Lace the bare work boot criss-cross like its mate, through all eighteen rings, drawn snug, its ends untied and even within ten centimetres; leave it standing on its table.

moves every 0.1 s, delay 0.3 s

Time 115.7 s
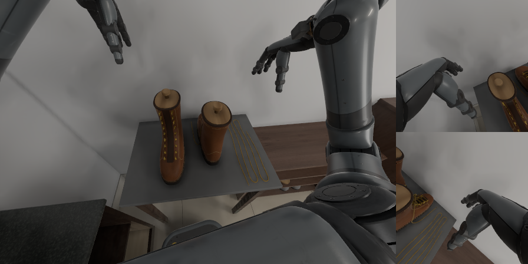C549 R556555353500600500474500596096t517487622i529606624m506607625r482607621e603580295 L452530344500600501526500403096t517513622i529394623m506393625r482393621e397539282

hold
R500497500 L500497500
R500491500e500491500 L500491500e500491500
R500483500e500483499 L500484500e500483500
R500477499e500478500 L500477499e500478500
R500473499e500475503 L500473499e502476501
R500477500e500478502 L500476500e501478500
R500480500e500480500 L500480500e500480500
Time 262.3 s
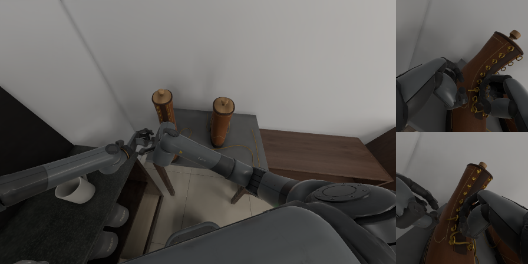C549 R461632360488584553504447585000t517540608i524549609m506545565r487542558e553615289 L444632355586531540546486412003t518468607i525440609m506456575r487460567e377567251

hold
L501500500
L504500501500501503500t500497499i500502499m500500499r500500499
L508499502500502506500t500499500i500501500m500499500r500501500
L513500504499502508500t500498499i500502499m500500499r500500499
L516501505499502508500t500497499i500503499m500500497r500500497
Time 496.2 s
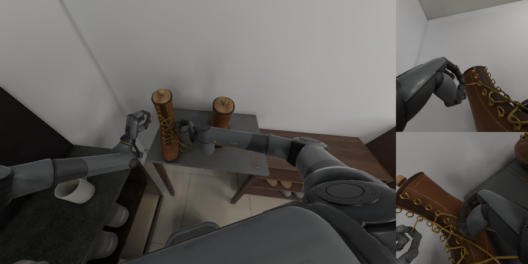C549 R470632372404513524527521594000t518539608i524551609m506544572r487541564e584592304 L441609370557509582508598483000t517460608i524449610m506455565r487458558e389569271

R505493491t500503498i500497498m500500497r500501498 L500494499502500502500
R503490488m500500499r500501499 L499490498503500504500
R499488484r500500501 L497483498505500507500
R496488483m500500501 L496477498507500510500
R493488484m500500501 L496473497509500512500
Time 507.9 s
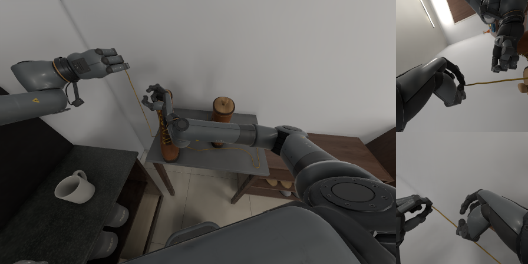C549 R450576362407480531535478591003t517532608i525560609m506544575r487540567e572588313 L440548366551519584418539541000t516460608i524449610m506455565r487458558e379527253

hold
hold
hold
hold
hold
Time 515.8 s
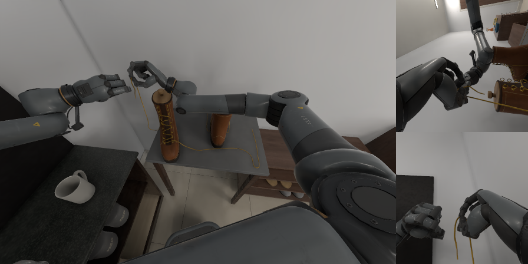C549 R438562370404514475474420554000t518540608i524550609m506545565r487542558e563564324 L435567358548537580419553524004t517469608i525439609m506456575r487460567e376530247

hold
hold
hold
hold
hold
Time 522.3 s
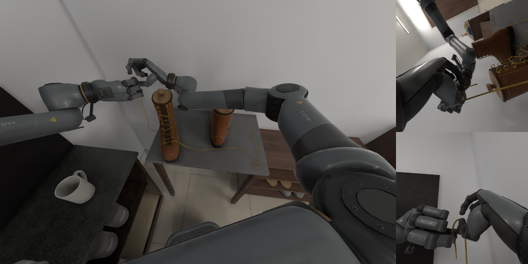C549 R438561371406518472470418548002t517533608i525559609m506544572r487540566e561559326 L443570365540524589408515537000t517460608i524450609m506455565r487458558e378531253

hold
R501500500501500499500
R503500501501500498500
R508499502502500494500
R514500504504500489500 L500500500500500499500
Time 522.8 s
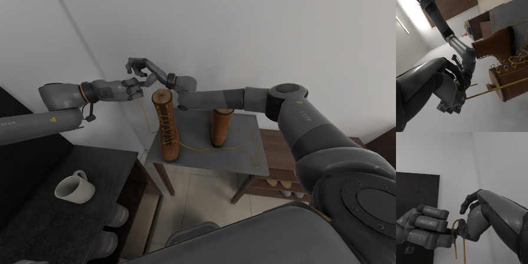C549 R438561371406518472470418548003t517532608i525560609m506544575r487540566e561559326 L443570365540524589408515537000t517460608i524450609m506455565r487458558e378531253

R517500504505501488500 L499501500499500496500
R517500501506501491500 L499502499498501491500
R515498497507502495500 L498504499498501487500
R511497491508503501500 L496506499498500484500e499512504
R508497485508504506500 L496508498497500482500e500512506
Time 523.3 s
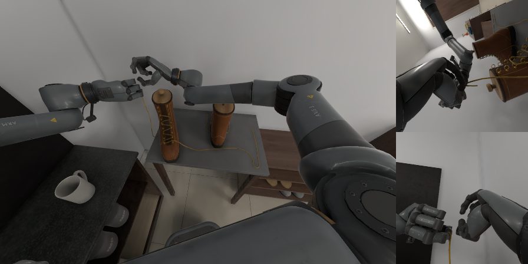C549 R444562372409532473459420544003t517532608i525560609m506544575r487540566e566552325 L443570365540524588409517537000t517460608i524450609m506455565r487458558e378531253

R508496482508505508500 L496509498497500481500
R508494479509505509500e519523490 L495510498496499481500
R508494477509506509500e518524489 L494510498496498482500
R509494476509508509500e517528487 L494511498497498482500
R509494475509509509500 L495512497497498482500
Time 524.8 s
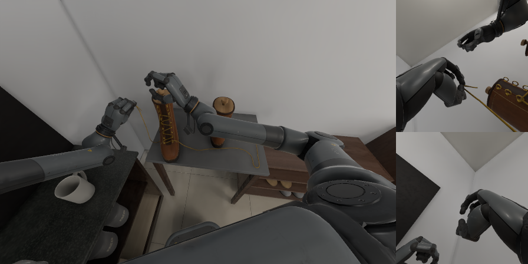C549 R461561350405505530498401511003t517532608i525560609m506544575r487540566e590586303 L434585362542498591465592518000t517460608i524450609m506455565r487458558e378557257

R516527511505517503500 L500516498496494483500
R516526511504518502500e497516486 L500516497495493483500
R516527512504518500500 L501517497495493483500
R516528512504518499500 L502517498495493483500
R514527512503517499500 L502517498495492484500
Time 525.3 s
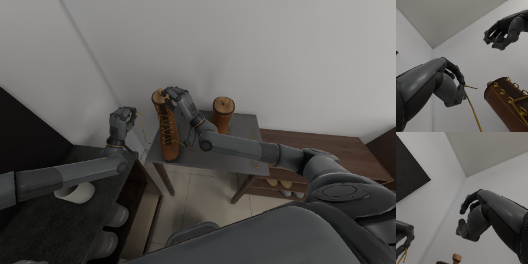C549 R471576357419495558506400499003t517532608i525560609m506544575r487540566e590597295 L432594360531494595496600508000t517460608i524450609m506455565r487458558e380566259

R512525512502515499500 L503517498495491484500e509517505
R507523513501511499500 L503517498496491484500
R502521513500506500500 L504515498496492484500
R499519513 L507512498495491484500
R497518513 L511506499495491484500
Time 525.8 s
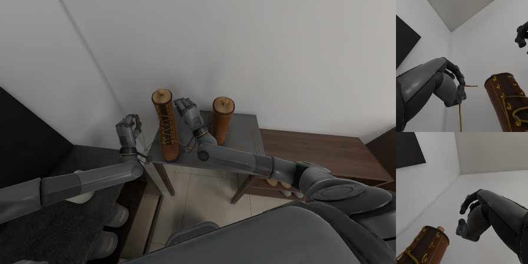C549 R480590364441491580502400491003t517532608i525560609m506544575r487540566e587605288 L432603359515496599527596500000t517460608i524450609m506455565r487458558e384576260

R497518513 L515503500495490484500
R497517512 L518500501495490485500e516513510
R497515511 L520497501495490485500
R498511508 L521495501495490485500e521521506
R499506504 L522496501495490486500e524528500
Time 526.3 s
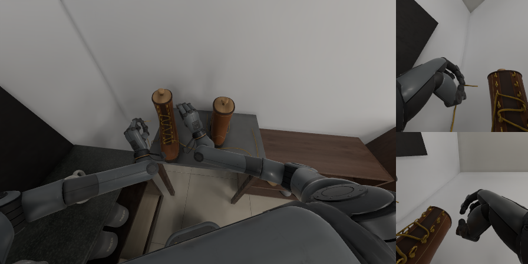C549 R480601371445491583502400490003t517532608i525560609m506544575r487540566e580607290 L436609359498502600555583499000t516460608i524450609m506455565r487458558e390586262

R499502501 L521495501495490488500e527528500
R500501500 L521494503497492490500e528524501
L522494506498495494500e528520501
L519495507499498497500e524515501
R500500500 L515496506e517510501
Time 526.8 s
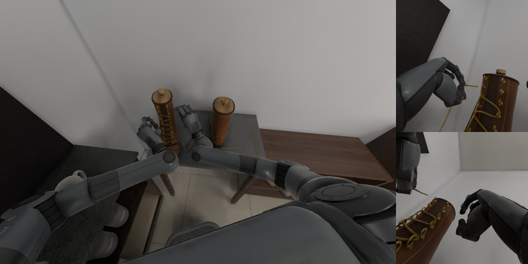C549 R479606375445491583502401490003t517532608i525560609m506544575r487540566e576608292 L447608359481515597575566504000t516460608i524450609m506455565r487458558e403598265

L509497503e511507499
L504498501e507506497
Le504505497
L500500500
hold
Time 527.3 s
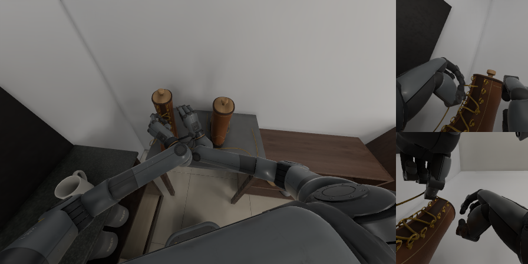C549 R479606375445491583502400490003t517532608i525560609m506544575r487540566e576608292 L456606362478518596579561507000t516460608i524450609m506455565r487458558e414605265

hold
hold
L499500500498499501500
L498499500495498503500
L498498499492496506500e502503498
L497499499489495509500e505506495
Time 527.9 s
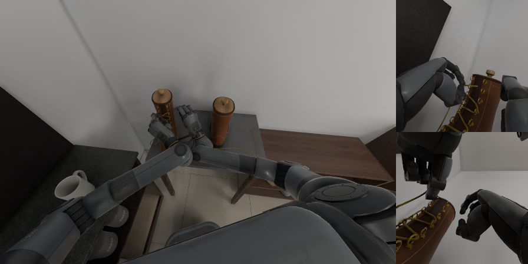C549 R479606375445491583502400490003t517532608i525560609m506544575r487540566e576608292 L456605362478518596579561506000t516460608i524450609m506455565r487458558e415606264

L497499501488495509500
L497498502490496507500
L498499505494498504500
L499500507497499502500
L500500507
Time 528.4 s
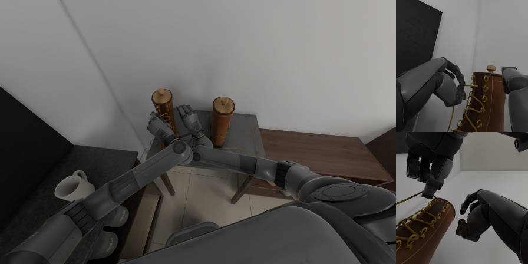C549 R479606375445491583502400490003t517532608i525560609m506544575r487540566e576608292 L454605362469530590571571501000t516460608i524450609m506455565r487458558e416608263

L500499505
hold
L500500500
hold
hold
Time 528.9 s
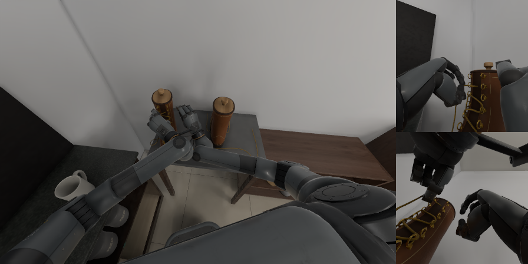C549 R479606375445491583502400490003t517532608i525560609m506544575r487540566e576608292 L454605365465534587568574499000t516460608i524450609m506455565r487458558e417607265

hold
R499499498499500502500 L500500501500501500500
R497499497497499505500 L500500502500502500500
R495499495495497508500 L500500503500503500500
R494498493495497510500e494503499 L501501504500503500500
R495498494496498508500 L502500504500502500500
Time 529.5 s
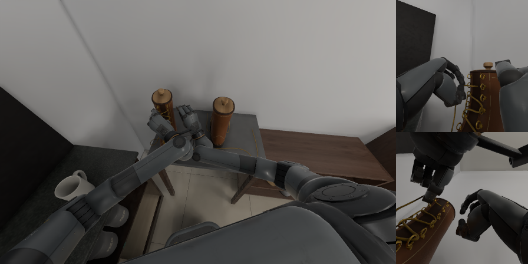C549 R479606375445491583503400491003t517532608i525560609m506544575r487540566e576608292 L454605365466534588568573498000t516460608i524450609m506455565r487458558e417607265

R497499496497498505500 L504500503500502500500
L504500503
L504500502
L504499502
L505499503500501500500
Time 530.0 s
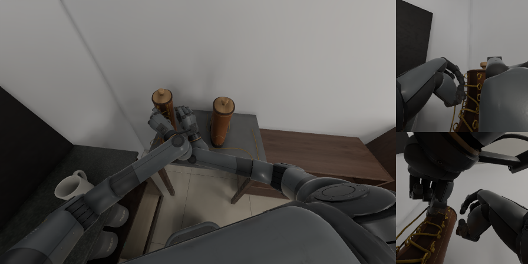C549 R477605372443489582517401499003t517532608i525560609m506544575r487540566e573610291 L455605367470534589568573495000t516460608i524450609m506455565r487458558e416606266

L506499504500503500500
R500499500 L506500504500503500500
L505500503500503500500
L505500503500503500500
L504500503500503500500
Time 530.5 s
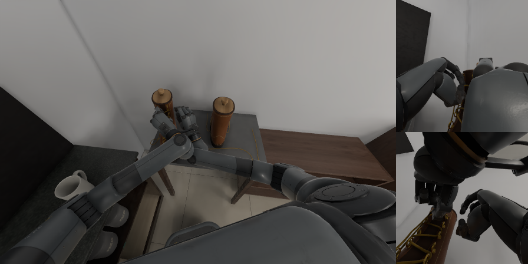C549 R476606372443489581518402499003t517532608i525560609m506544575r487540566e573610291 L457605369472534590568573493000t516460608i524450609m506455565r487458558e418606267

L503500503
hold
L501500500
hold
hold
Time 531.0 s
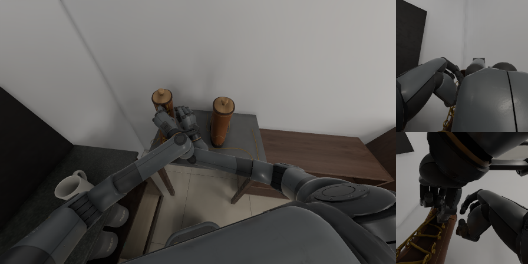C549 R476605372443489581518402499003t517532608i525560609m506544575r487540566e573610291 L460605371476534591567574490000t516460608i524450609m506455565r487458558e418606267

hold
R496500500500498501500t500501499i500499499
R491500501500496501500t500504498i500497498m500500498r500500498
R487500504499495501500t500501500i500499500m500499500r500501500
R486500505499495501500t500502499i500498499m500500499r500500499
R488499506500496500500t500502500i500498500m500500497r500500497
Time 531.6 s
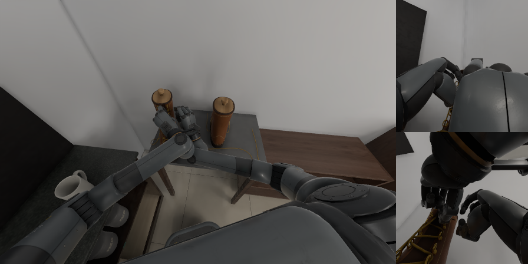C549 R475605372441489580519402500003t517533607i525560608m506544575r487540566e573610291 L460605371476534591567574490000t516460608i524450609m506455565r487458558e418606267

R492499506500498500500t500499501i500501501m500500501r500500501
R495499505
R497500503
R499500502t500499500r500500501
hold
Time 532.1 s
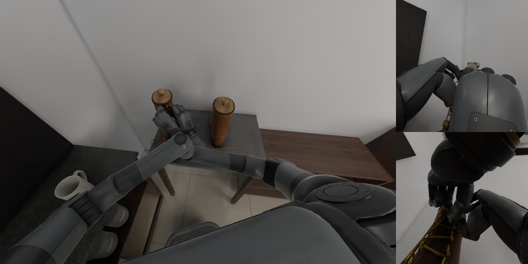C549 R469605375436489576520402502000t517535607i525558608m506544573r487540565e568609295 L460605371476534591567573490000t516460608i524450609m506455565r487458558e418606267

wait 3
Rt500503500i500497500
Rt500505500i500495500
hold
Rt500504500i500495500
Rt500503500i500495500
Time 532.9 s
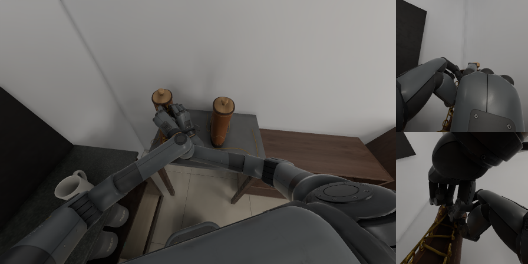C549 R469605376436489576519402502000t517535607i525558609m506544575r487540567e567609296 L460605371476534591567573490000t516460608i524450609m506455565r487458558e418606267

Rt500503500i500495500
Rt500504500i500494499
Rt500505499i500494498
Rt500502498i500497498
Rt501505497i500495496m500500498r500500498
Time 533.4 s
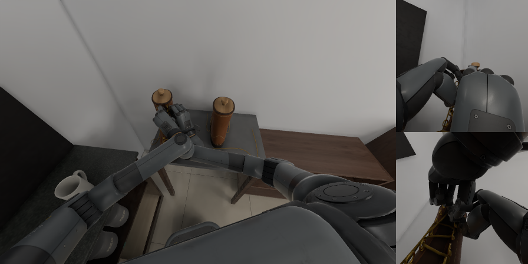C549 R469605376436489576519402502000t517539609i524552610m506544575r487540567e567609296 L460605371476534591567573490000t516460608i524450609m506455565r487458558e418606267

Ri500495496m500500497r500500497
hold
Rm500500497r500500497
Rt500505498m500500497r500500497
Rm500500497
Rm500500497r500500497
Rm500500497
Rm500500497r500501498
Rr500501498
Rm500501498
R501499500r500501499
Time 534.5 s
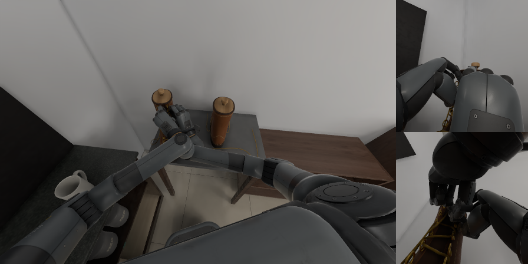C549 R469605376436489576519402502000t517540608i524550609m506544567r487541560e567609295 L460605371476534591567573490000t516460608i524450609m506455565r487458558e418606267

R502500500
R503500500
R504500500
R504500501
R504500502
hold
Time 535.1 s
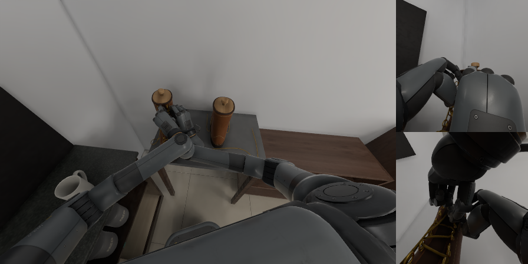C549 R469605376436489576519402502000t517540608i524550609m506545565r487542558e567609295 L460605371476534591567573490000t516460608i524450609m506455565r487458558e418606267

hold
hold
L500500500
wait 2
L499500499
L500500500
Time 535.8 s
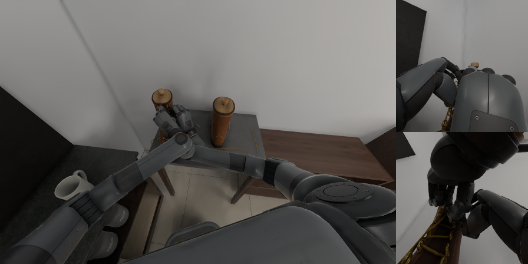C549 R470605376436489576520402502000t517540608i524550609m506545565r487542558e568609295 L461605371476534591567573490000t516460608i524450609m506455565r487458558e419606268

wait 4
L500500500
hold
hold
hold
Li500504498
Lt501499499i500500499m500501503r500501503
Lt501503499i501495500m500501507r500502506
Lt501505500i501492500m500501509r500502507
Lt501505500i501492500m500499506r500500506
Lt501504500i501493501m500500504
